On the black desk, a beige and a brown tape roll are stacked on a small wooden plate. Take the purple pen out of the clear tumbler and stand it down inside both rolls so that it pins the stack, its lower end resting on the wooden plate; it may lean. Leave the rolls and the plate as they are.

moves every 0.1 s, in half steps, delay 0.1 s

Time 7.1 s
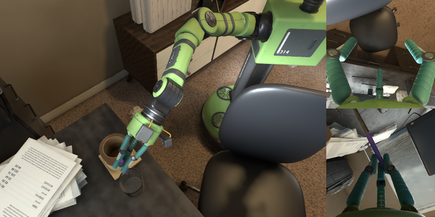C556 R469632296443550435575500434015e528600398 L628622316500600500600500492102e666590370

R444478595500514500500
R441498598500516500500
R446510593500516500500
R458512574
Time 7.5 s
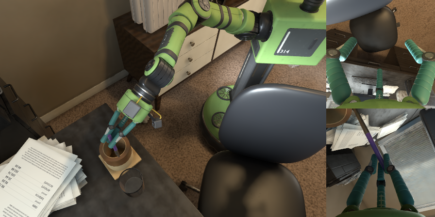C556 R459630312438550440569500428015e523596410 L628622316500600500600500492102e667589370

R470512550502506501500
R485508527
hold
hold
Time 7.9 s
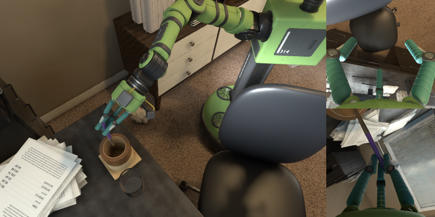C556 R455631319436550442567500426015e521596416 L628622316500600500600500492102e667589370

hold
R500518500
R498538499
R498572499
R496590499
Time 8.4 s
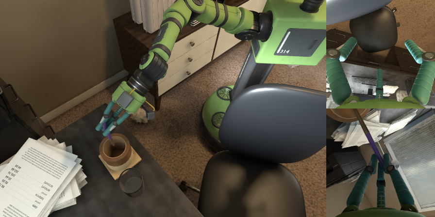C556 R455635319436550442567501426015e520598415 L628622317500600500600500492102e667589370

R498600499
R500596500
R502582501
R502566501
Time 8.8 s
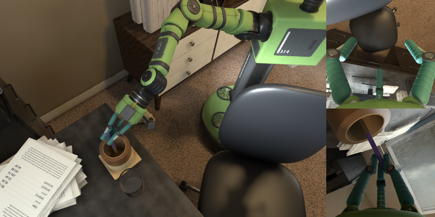C556 R455652319436550442567501426015e518604413 L628622316500600500600500492102e667589370

R500546500
R500528500
R500514500
hold
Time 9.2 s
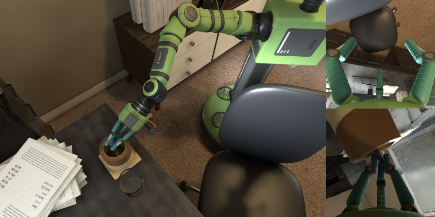C556 R455660319436550442567500426015e517607413 L628622316500600500600500492102e667589370

hold
R500502500
R500504500
R500508500
R500510500
R500502500
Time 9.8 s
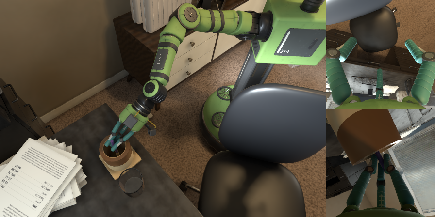C556 R455660319436550442567501426015e517608413 L628622317500600500600500492102e667589370

hold
R498502499
hold
hold
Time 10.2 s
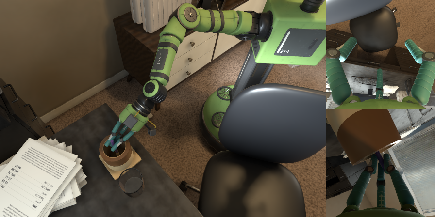C556 R455660319436550442567500426015e517607413 L628622316500600500600500492102e667589370

hold
R500502500500500500512
hold
hold
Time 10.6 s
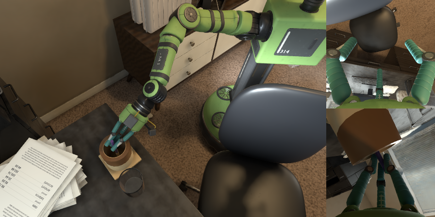C556 R455660319436550442567500426028e517608413 L628622316500600500600500492102e667589370

hold
R500498500
R503490503
R506480508
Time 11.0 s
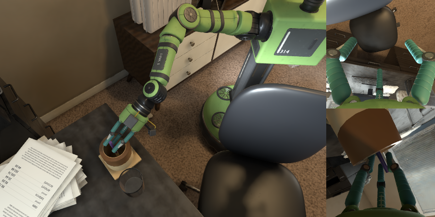C556 R455660319436550442567500426027e517607413 L628622316500600500600500492102e667589370

R516458517
R527436524
R535416530
R540408536
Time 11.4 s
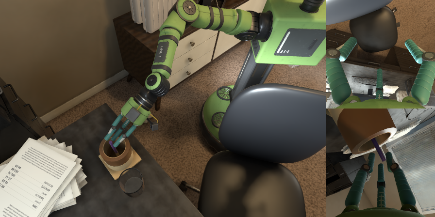C556 R459650322436550441568500426027e516603420 L628622316500600500600500492102e667589370

R540406537e508456556
R540406537e511456551
R533418532
R526438526
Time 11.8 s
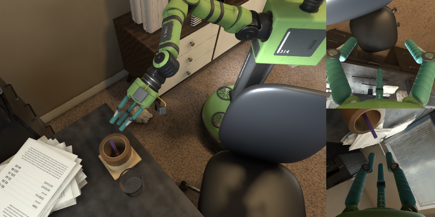C556 R466634329436550441568500426027e518597430 L628622316500600500600500492102e667589370

R515464514
R507484506
hold
hold
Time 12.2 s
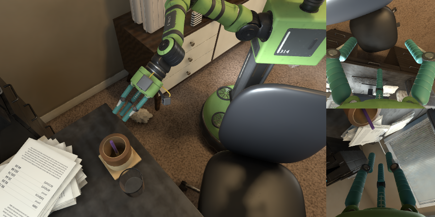C556 R468630330436550442567500426027e519595432 L628622316500600500600500492102e667589370

hold
hold
hold
R500500500
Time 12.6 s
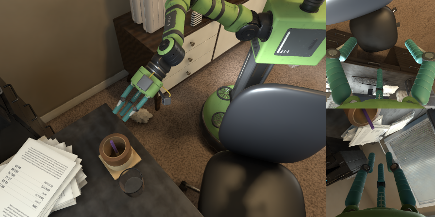C556 R468630330436550442567500426027e519595432 L628622316500600500600500492102e667589370

hold
hold
hold
hold
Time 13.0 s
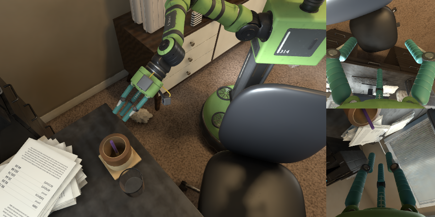C556 R468630330436550442567500426027e519595432 L628622316500600500600500492102e667589370

hold
hold
hold
hold
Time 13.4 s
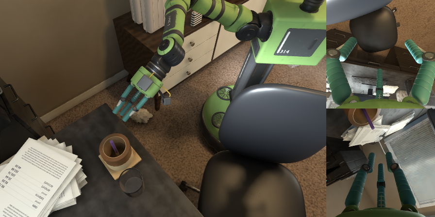C556 R468630330436550442567500426027e519595432 L628622316500600500600500492102e667589370

done
